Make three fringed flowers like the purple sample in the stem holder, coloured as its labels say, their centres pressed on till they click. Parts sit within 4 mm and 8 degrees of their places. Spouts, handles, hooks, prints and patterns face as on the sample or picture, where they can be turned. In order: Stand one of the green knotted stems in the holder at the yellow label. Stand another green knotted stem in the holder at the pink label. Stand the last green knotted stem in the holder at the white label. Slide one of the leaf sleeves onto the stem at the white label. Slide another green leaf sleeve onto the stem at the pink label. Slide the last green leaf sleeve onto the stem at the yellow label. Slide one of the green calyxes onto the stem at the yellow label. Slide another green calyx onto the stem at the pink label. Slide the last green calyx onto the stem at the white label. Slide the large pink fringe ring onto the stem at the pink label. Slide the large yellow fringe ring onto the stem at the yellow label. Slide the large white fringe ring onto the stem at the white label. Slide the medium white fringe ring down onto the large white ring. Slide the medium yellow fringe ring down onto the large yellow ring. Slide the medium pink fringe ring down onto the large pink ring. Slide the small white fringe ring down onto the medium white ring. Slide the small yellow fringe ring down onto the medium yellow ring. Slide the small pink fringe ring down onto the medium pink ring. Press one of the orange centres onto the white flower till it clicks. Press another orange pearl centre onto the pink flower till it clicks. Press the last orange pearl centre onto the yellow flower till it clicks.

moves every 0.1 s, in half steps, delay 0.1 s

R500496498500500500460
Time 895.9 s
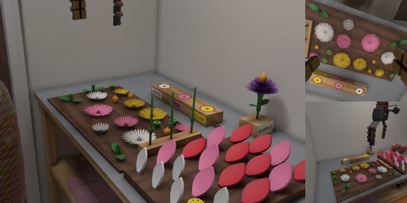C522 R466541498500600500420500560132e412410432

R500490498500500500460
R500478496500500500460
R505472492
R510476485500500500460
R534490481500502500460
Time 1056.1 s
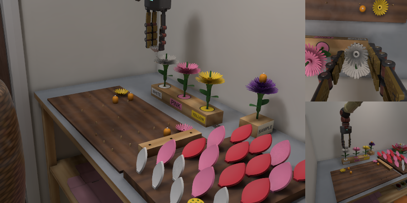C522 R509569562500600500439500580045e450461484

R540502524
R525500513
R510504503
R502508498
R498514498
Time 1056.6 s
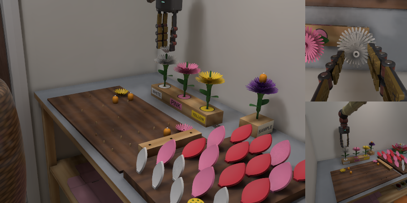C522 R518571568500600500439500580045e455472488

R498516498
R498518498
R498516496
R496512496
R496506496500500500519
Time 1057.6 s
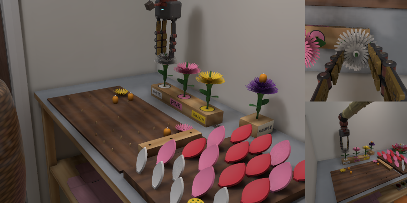C522 R517577568500600500439500580050e455475489

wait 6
R498496496
hold
hold
R498494496
hold
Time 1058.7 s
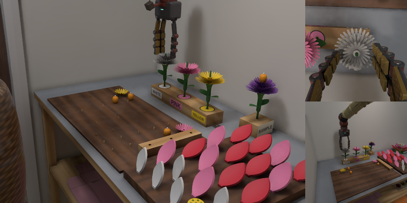C522 R517577568500600500439500580064e455474488

R496496496
R489496489
R476494482
R450492473500502500500
R427500467500508500500
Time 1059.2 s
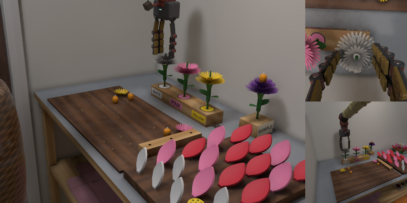C522 R515577566500600500439500580064e454471487

R412512471500518500500
R407526481500528502500
R414540494500534502500
R423550502500536502500
R431558505500536500500
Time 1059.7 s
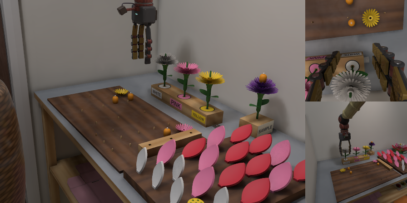C522 R494582561500600501455500589064e443459485

R437562504500536500500
R443566504500532500500
R454568501502528502500
R468554499502518502500
R484532498502508500500
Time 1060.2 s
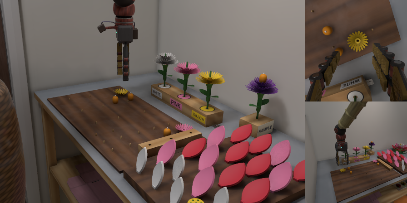C522 R478600563500600500484500599064e438465491

R494512497
hold
hold
hold
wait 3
R500496498
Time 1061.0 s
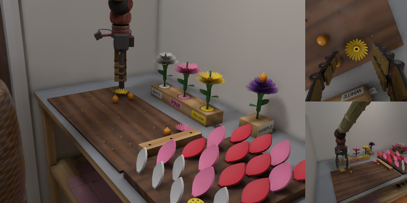C522 R476605564500600501487499599064e437467492

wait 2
R500512498
R502526498500502500500
R500534498
R502530500
R500520498
